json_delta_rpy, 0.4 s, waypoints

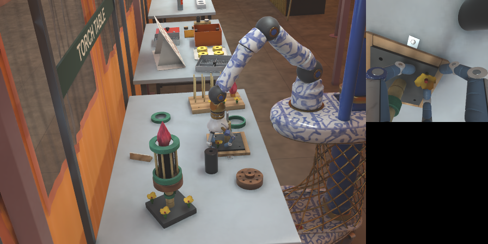R 492 178 33, 1 0 -100, 99 -16 1, 53, tips 0 -34 136, 30 17 136, -30 18 136. Base. Camera 618 1648 985, 1 -87 -49, -100 2 -6

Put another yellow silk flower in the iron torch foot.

{"arm": {"position": {"x": -1.1, "y": -30.0, "z": 156.3}, "rotation": {"roll": -0.5, "pitch": 0.1, "yaw": 3.6}, "grip": 0.38, "thumb": {"thumb_x": 0.0, "thumb_y": -0.3, "thumb_z": -0.4}, "index": {"index_x": 0.5, "index_y": 0.3, "index_z": -0.1}, "middle": {"middle_x": -0.2, "middle_y": 0.3, "middle_z": 0.1}}}
